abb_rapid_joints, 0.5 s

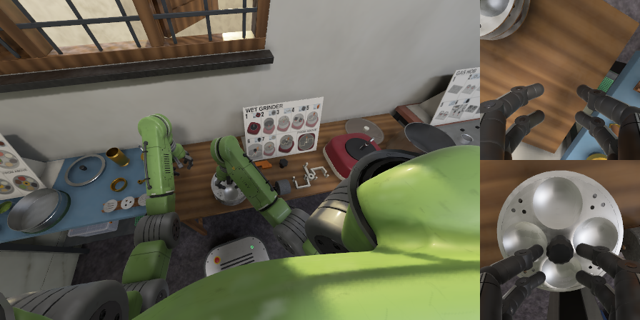R joints -23 -42 85 66 126 141 -107, 385 -69 132, 0 0 -100, -26 -97 0, 38, tips 19 -27 147, 18 27 147, -18 27 146, -18 -26 146. L joints -10 -2 55 65 105 165 44, 511 120 161, 0 0 -100, -32 95 0, 37, tips 18 26 146, 18 -27 147, -18 -27 147, -18 27 147. Torso joints 713. Base. Camera 98 -21 786, 50 -16 -85, -31 -95 0
T_ROB_R: MoveAbsJ [-22.9,-41.8,85.4,65.7,125.6,140.8,-106.6], vmax, fine, tool0;
T_ROB_R: g_MoveTo 37.5;
T_ROB_R: Set_thumb [18.5,-26.7,146.6];
T_ROB_R: Set_index [18.4,26.8,146.7];
T_ROB_R: Set_middle [-18.4,27.1,146.3];
T_ROB_R: Set_ring [-18.4,-26.4,146.3];
T_ROB_L: MoveAbsJ [-10.1,-1.8,55.5,64.6,105.0,165.1,43.7], vmax, fine, tool0;
T_ROB_L: g_MoveTo 37.2;
T_ROB_L: Set_thumb [18.5,26.4,146.1];
T_ROB_L: Set_index [18.4,-26.8,146.9];
T_ROB_L: Set_middle [-18.4,-26.7,146.9];
T_ROB_L: Set_ring [-18.4,27.2,146.8];
Set_torso [713.4];
Set_base [0.0,0.0,0.0];

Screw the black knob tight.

T_ROB_R: MoveAbsJ [-20.5,-43.1,86.2,65.6,126.0,140.1,-156.0], vmax, fine, tool0;
T_ROB_R: Set_index [18.4,27.5,146.8];
T_ROB_R: Set_middle [-18.4,26.9,146.3];
T_ROB_R: Set_ring [-18.4,-26.0,146.4];
T_ROB_L: MoveAbsJ [-10.1,-1.7,54.9,65.0,105.3,164.8,43.9], vmax, fine, tool0;
T_ROB_L: g_MoveTo 37.5;
T_ROB_L: Set_thumb [18.5,26.7,146.1];
T_ROB_L: Set_index [18.4,-27.1,147.0];
T_ROB_L: Set_middle [-18.4,-26.7,147.0];
T_ROB_L: Set_ring [-18.4,26.6,147.1];
Set_torso [714.6];
Set_base [0.0,0.1,0.0];
